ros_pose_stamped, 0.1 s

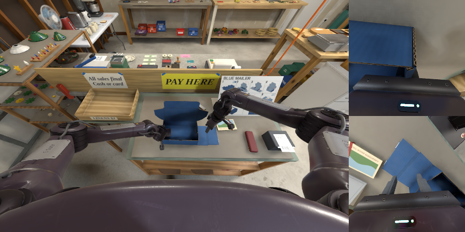R 490 -232 109, 0 5 -100, -68 73 4, 55. L 507 75 34, 50 -2 -86, 3 100 0, 9. Base. Head 0 55. Camera 127 0 774, 57 0 -82, 0 -100 0
right_pose: {position: {x: 0.4904, y: -0.2322, z: 0.1094}, orientation: {x: -0.368, y: 0.929, z: 0.023, w: 0.009}}
right_gripper: {position: 0.0549}
left_pose: {position: {x: 0.5068, y: 0.0749, z: 0.0338}, orientation: {x: 0.013, y: 0.965, z: -0.005, w: 0.261}}
left_gripper: {position: 0.0092}
base: {forward: 0.0000, left: 0.0000, turn_left: 0.000}
head: {pan: 0.000, tilt: 0.961}

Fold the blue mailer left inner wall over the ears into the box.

right_pose: {position: {x: 0.4929, y: -0.2696, z: 0.0975}, orientation: {x: -0.220, y: 0.975, z: 0.021, w: 0.007}}
right_gripper: {position: 0.0519}
left_pose: {position: {x: 0.5075, y: 0.0743, z: 0.0287}, orientation: {x: 0.008, y: 0.962, z: -0.003, w: 0.274}}
left_gripper: {position: 0.0086}
base: {forward: -0.0002, left: 0.0002, turn_left: 0.000}
